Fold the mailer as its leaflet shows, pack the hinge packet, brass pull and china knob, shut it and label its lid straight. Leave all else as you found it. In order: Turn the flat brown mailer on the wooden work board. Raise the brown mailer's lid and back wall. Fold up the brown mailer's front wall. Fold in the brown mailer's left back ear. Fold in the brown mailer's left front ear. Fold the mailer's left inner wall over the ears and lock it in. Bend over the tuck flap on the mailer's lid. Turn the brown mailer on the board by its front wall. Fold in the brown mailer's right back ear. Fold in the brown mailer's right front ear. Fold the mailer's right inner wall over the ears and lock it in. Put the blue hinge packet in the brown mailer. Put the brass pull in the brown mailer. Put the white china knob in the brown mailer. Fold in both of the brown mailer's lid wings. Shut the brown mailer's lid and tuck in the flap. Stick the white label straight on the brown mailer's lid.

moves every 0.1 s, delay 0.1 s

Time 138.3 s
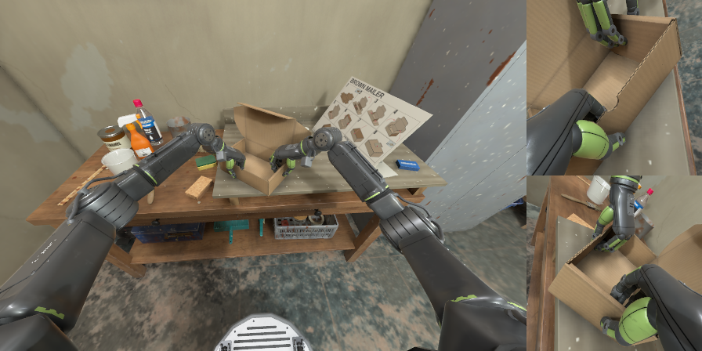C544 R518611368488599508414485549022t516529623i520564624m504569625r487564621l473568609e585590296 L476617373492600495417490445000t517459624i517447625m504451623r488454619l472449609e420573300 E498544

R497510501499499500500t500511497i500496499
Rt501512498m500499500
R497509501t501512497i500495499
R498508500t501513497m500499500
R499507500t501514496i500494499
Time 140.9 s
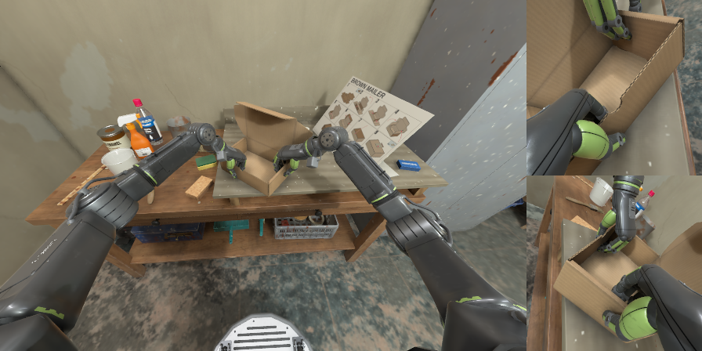C544 R521609365488599507413486548012t517538623i520566625m504565624r488562621l472563610e589590294 L477617372493600495416491446000t518459624i517447625m504451623r488454619l472449609e421573299 E498544

R506495499
R507493498
Rt502522489m500492496r500496499
Rt502525487i500479493m500493497r500497499
hold
hold
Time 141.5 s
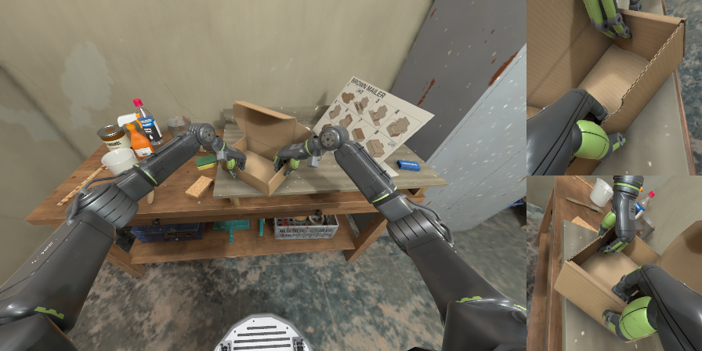C544 R521608364488599507413486548012t517539622i521567626m504566624r488563621l472563610e589590294 L477617372493600495416491446000t518459624i517447625m504451623r488454619l472449609e421573299 E498544

R507496500
hold
R507497500499501500500
R505500501497501497500
R504503503496501495500t502523488i499477492
R502506503495500494500
R501508502494500493500
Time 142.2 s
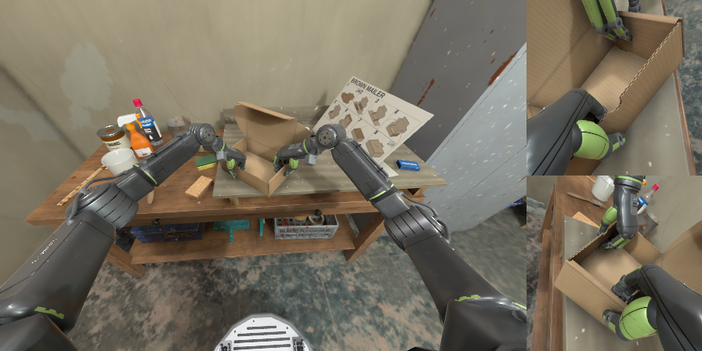C544 R521610365493600503413493549013t517538622i521567626m504565624r488563621l472563610e586588296 L477617372492600495416491446000t518459624i517447624m504451623r488454619l472449609e421573299 E498544

R500509501494500493500t502525488
R501512501494500492500t502526487i499479493m500494498
R502516500493500491500
R503519500493500491500
R504520499494500493500
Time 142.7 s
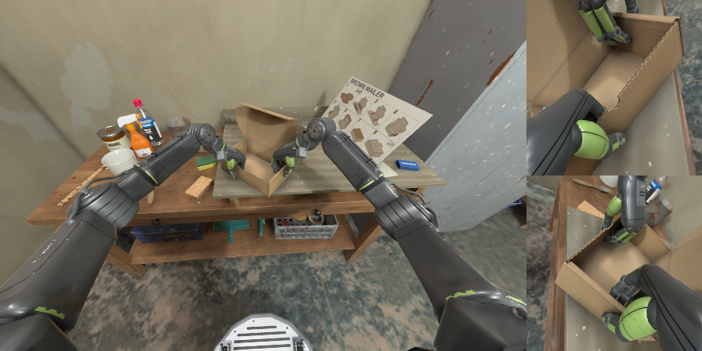C544 R520611366504600495413506549014t517535623i521564625m504564623r488560620l472563610e581583301 L477617372492600495417491446000t518459624i517447625m504450623r488454619l472449609e421573300 E498544

R504519498496500495500
hold
hold
R505523498494500493500
R505527498491500490500
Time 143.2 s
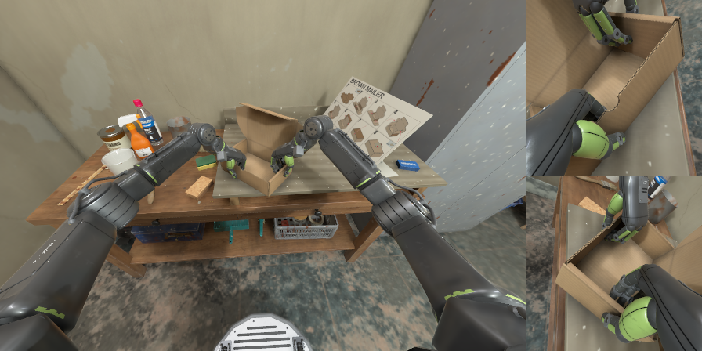C544 R520611367508599493413510549014t517535623i521564624m504563623r488560620l472563610e579582303 L477617372492600495417491446000t517458624i517446625m504450624r488454619l472449609e421573300 E498544

R505527498492500491500
R507527497
hold
hold
R506521497498499498500t501516494i499491498m500498500
R504514499500499501500t500499500i500499500m500499500
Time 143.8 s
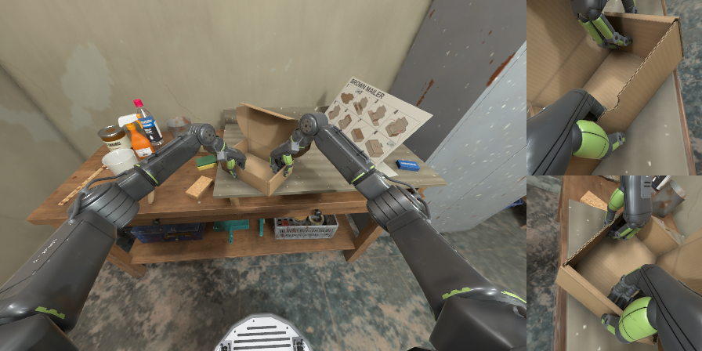C544 R520611367511599490414515549015t517533624i521563624m504563623r488559620l472563610e578581304 L477617373492600495416491446000t517458624i517446625m504450624r488454619l472449609e421574300 E498544

R503508500501500502500t500498500i500502500m500502500r500502500l500502500
R501503502502500503500t500496500i500505500m500505500r500505500l500505500
R499503503502500503500t499490500i500510501m500510501r500510501l500510500
R498504503501500502500t498488500i500511501m500508502r500510501l500510500
R497505502501499501500t497491500i500511501m500504502r500508501
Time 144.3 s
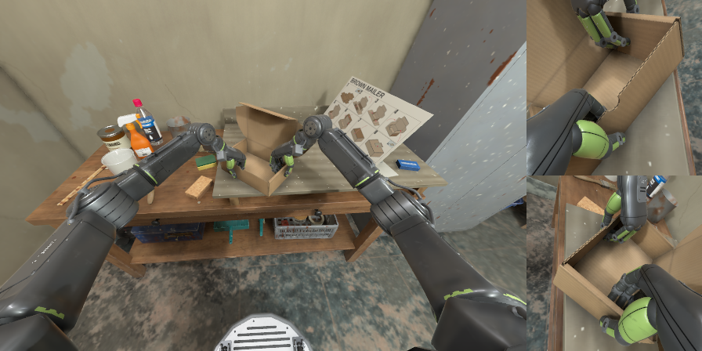C544 R519611367505600494414507550029t517525624i521570624m504569623r488566621l472570610e579583302 L476617372492600495417490446000t518459624i517447625m504450623r488454619l472449609e421573299 E498544

R496505502501499501500t498498500i500508501
R497506502501500501500i500502501
R498508501i500495501m501500501
R499510501i500493500
R499511501t500504501m500501501r499496500l500496500
